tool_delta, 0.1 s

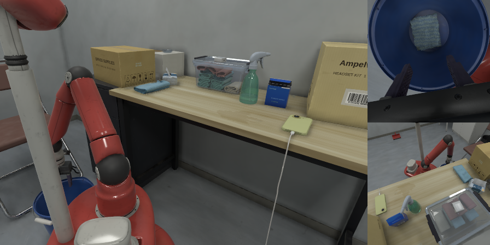R -578 729 856, 0 100 -1, 99 1 16, 63. Camera 1062, 1 41 91, 100 -2 0

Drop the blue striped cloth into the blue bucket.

R500500465499501500507
